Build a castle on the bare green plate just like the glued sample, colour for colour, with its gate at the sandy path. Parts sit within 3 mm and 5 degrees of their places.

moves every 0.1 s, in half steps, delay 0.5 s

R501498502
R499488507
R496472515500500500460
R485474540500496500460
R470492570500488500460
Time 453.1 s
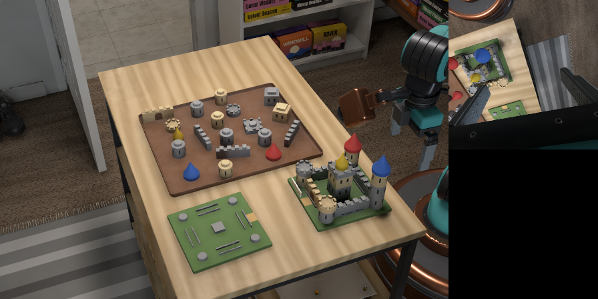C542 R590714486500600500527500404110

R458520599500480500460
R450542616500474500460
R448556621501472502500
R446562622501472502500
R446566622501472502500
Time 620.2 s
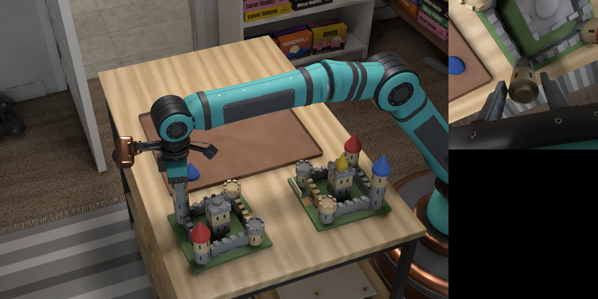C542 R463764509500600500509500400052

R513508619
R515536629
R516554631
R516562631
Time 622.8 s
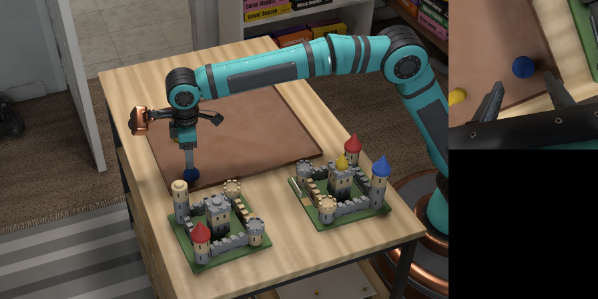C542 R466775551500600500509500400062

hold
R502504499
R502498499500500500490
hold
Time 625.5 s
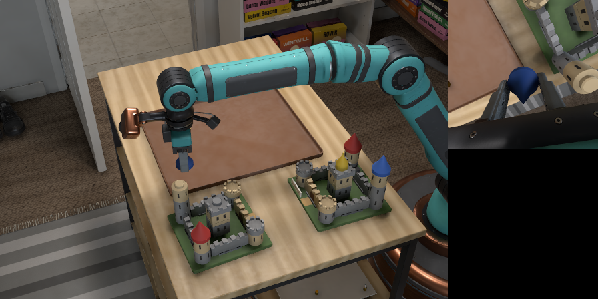C542 R464757527500600500509500400045

hold
hold
hold
hold
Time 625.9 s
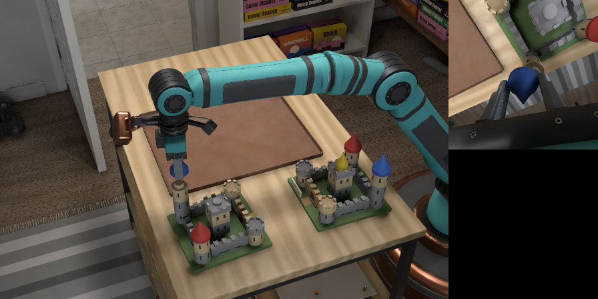C542 R463750511500600500509500400045

hold
hold
R502498504
hold
hold
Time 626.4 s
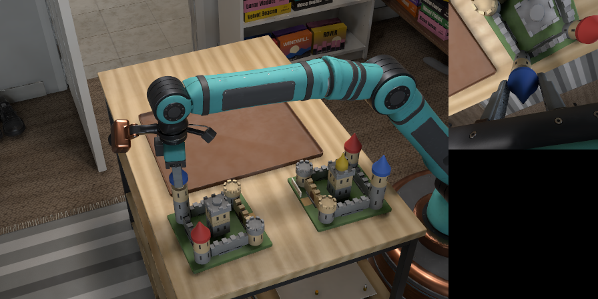C542 R463752508500600500509500400045

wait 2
R503510503
R504522505
R504530505
R502528504
R501520502
R501512502500498500513
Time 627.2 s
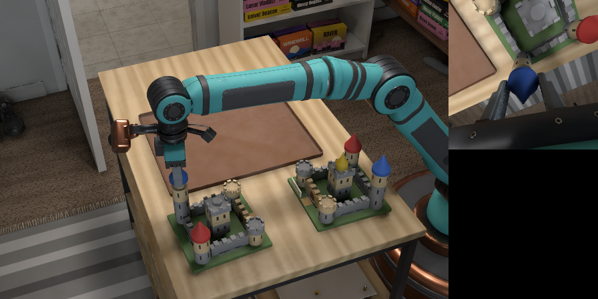C542 R463752508500600500509500400045

R503504501
hold
hold
R502494499
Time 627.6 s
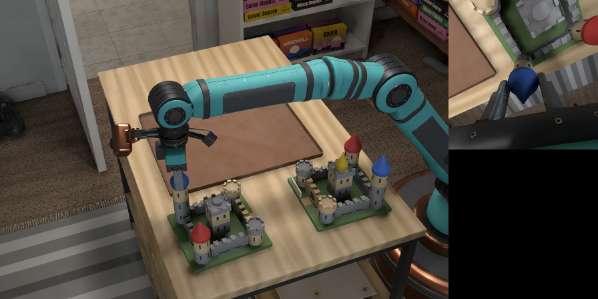C542 R463756509500600500509500400045

R502476499
R501452502
R501420513
R499400529500500500490
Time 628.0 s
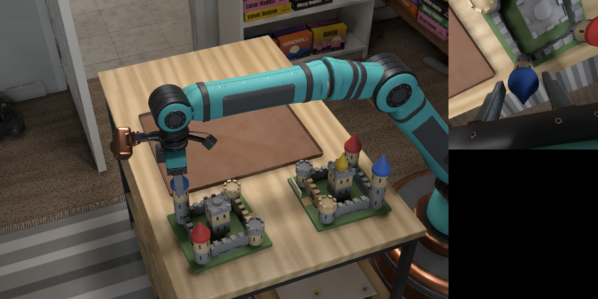C542 R463758509500600500510500401058

R496418565
R494454601
R491498629
R490526642
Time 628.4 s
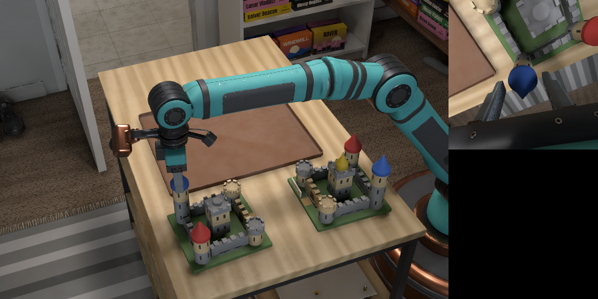C542 R463752509500600500510500401058

R489542645
R489548645
R491548644
R491548644
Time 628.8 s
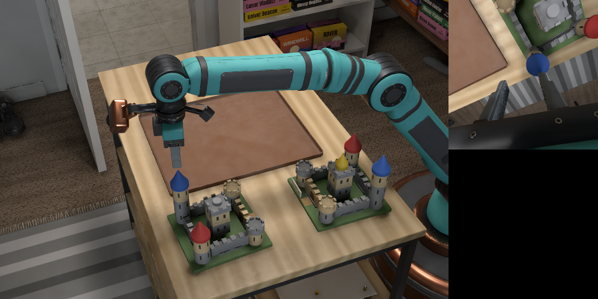C542 R462743522500600500510500401048

R491548644
R491548644
R491548644
R490550642
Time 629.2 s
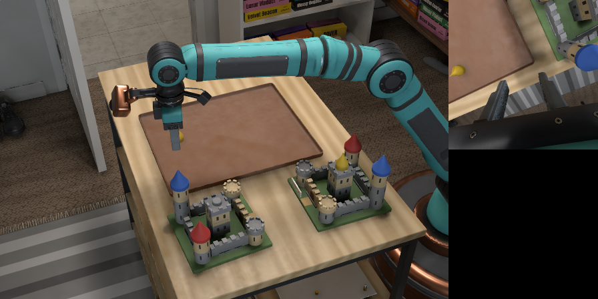C542 R459750544500600500510500401048

R490558636
R491564624
R493568595
R497564563
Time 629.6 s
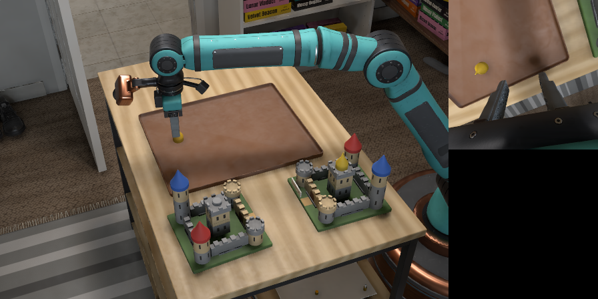C542 R457758566501600500510500401048

R500546530
hold
hold
hold
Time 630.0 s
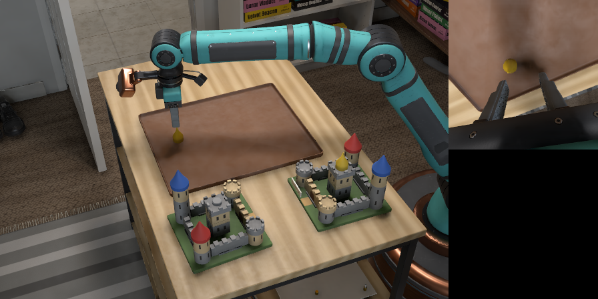C542 R455768586501600500510499401048

R502498499
hold
hold
hold
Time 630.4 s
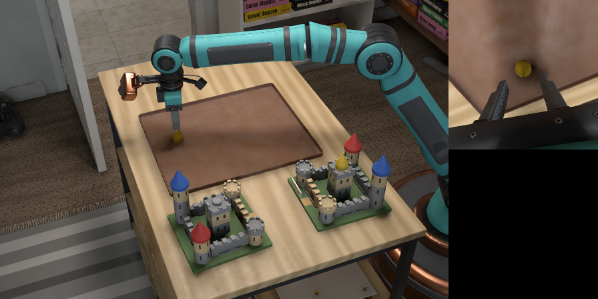C542 R455774590500600500510500401048

hold
R503496497
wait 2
R503510497
R503526497
R503548497
R503562497
R501560497
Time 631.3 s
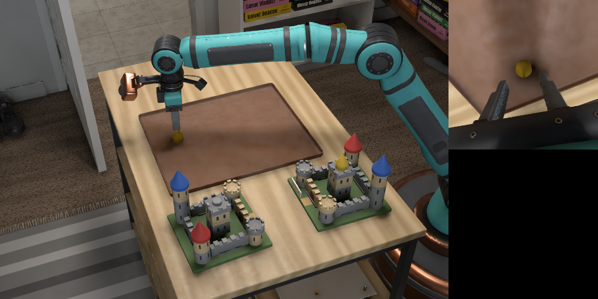C542 R455774590500600500510500401048

R501550497
R502530499
hold
hold
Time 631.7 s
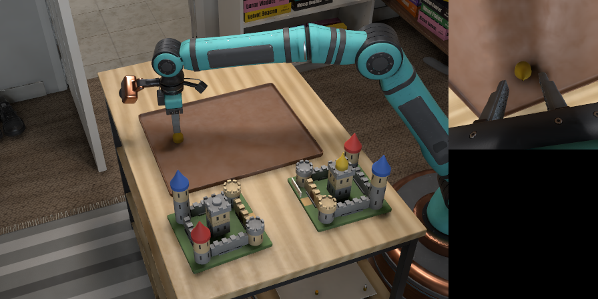C542 R455779590500600500510500401048

R504498498501502502490
hold
R501498497
R502498499500500500500
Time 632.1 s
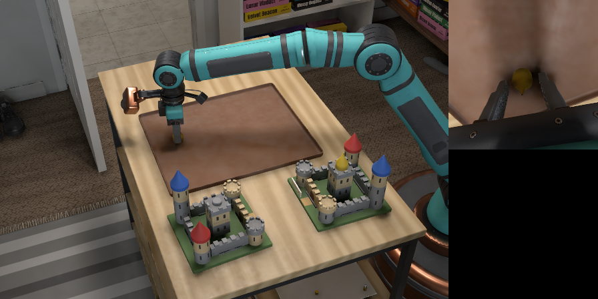C542 R455787590500600500510500401048

hold
R502498499500500500482
hold
hold
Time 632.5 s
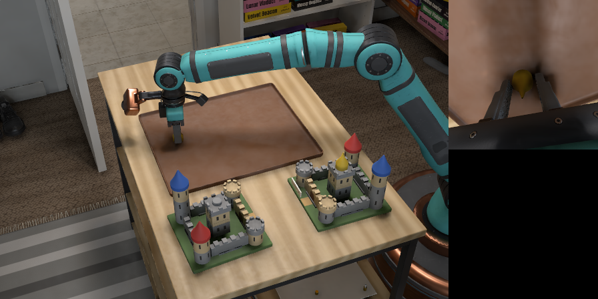C542 R455787590500600500510500400038

hold
hold
hold
R504478498
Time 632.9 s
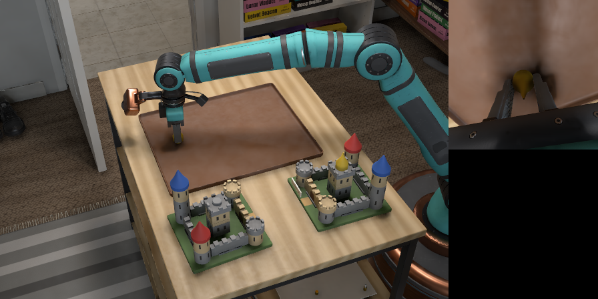C542 R455788590500600500509500400031

R505456496
R507426482
R514406463
R522408431
R534420404
R541440384
R544456371
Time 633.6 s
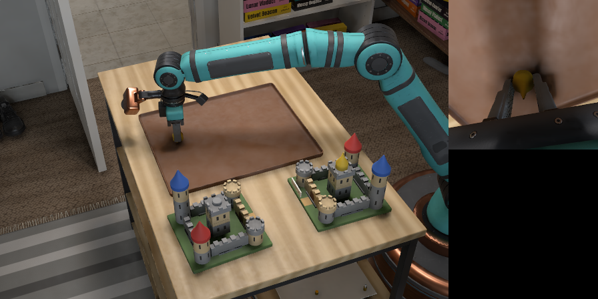C542 R455784589500600500509500400031

R546464366
R547466364
R547468364
R548466365
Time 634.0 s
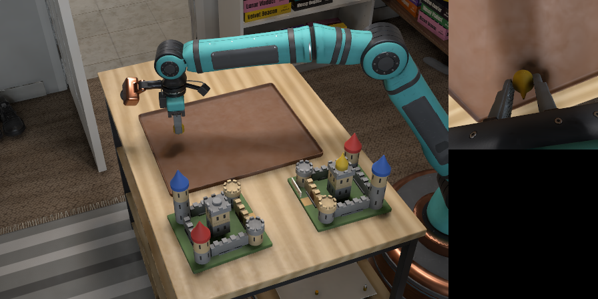C542 R458771579500600500509500400031

R546466366
R546468366
R545468364
R547468364
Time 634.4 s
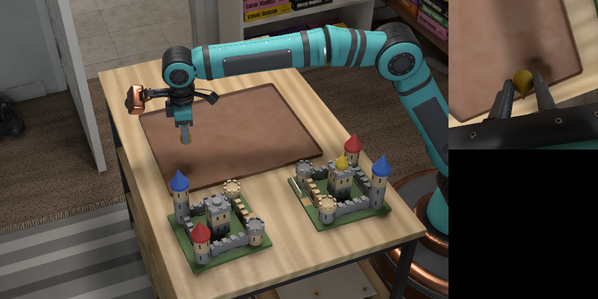C542 R465766559500600501509501400031

R547468364
R548468365
R545472369
R543476374
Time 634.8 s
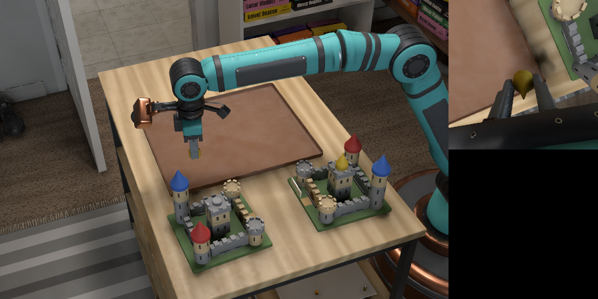C542 R472761538500600501509501400031

R537490394
R528504420
R519508453
hold
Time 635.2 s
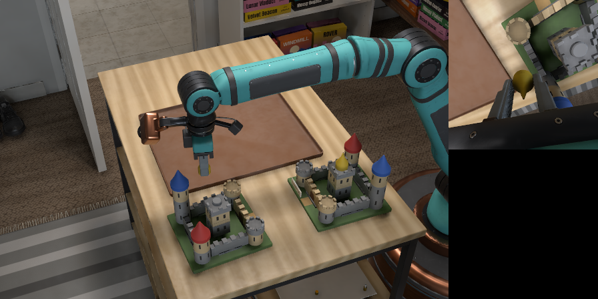C542 R479757517500600501509501400031

hold
hold
hold
hold
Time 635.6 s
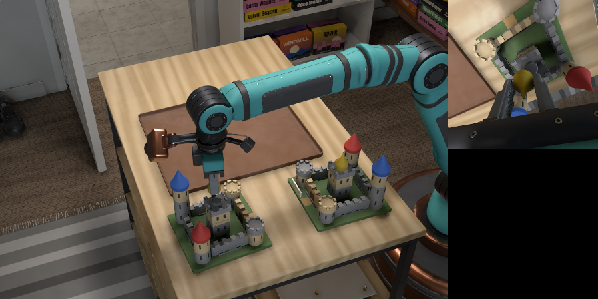C542 R485755501500600501509501400031

hold
hold
R502498504
hold
hold
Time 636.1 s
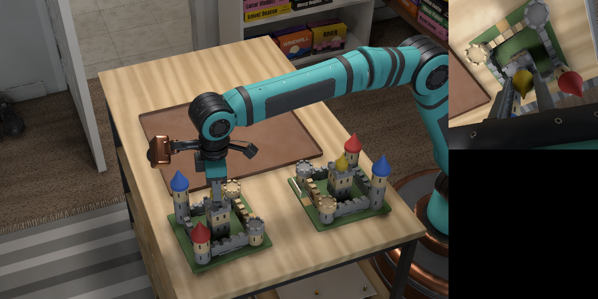C542 R486756499500600500509500400031

R502512505
R501526506
R501536506
R502534504
R502524504
R503512503500500500513
hold
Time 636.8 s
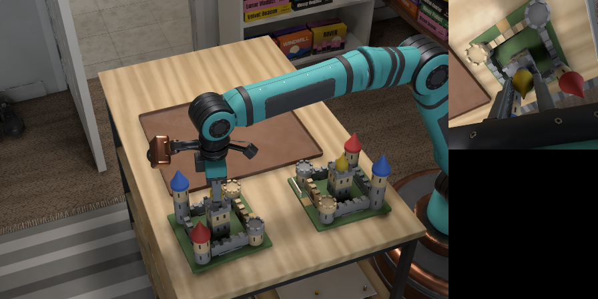C542 R486758500500600500509500400031

hold
hold
R500494500
R501478502
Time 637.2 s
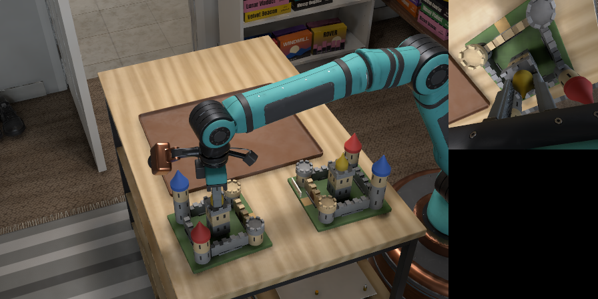C542 R486763500500600500509500400044

R503456501
R512422501
R523394503498500501530
R539378505
R557372506
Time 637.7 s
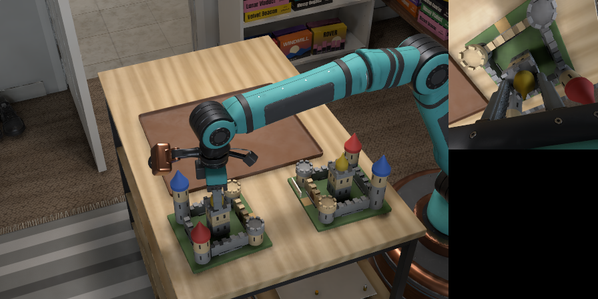C542 R486762500500600500509500400044

R570374506
R579384507
R575408506
R564436507
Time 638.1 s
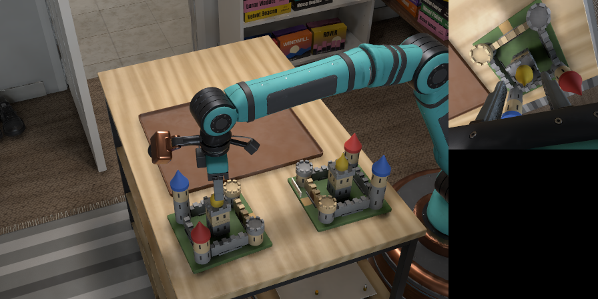C542 R488749500500600500509500400074

R542464506
hold
hold
hold
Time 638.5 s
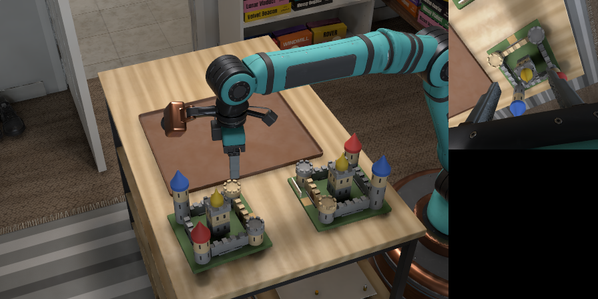C542 R499731501499600500509500400074

hold
hold
hold
hold
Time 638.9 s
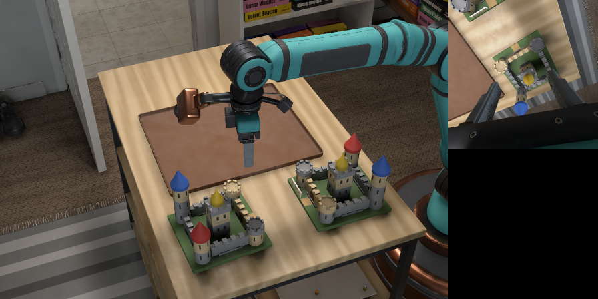C542 R504727502500600500509500400074

hold
hold
hold
hold
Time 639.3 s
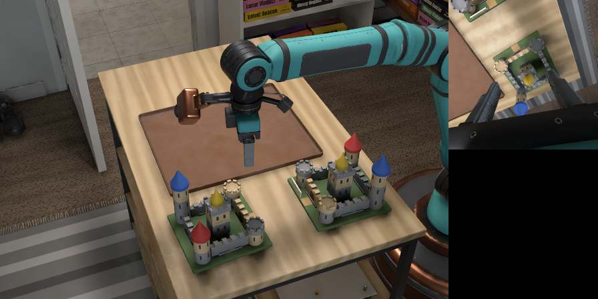C542 R504727502500600500509500400074

hold
hold
hold
hold
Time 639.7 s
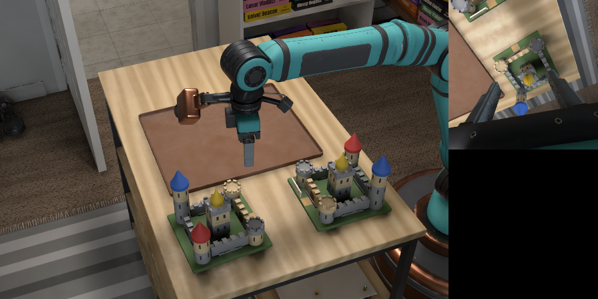C542 R504727502500600500509500400074

done
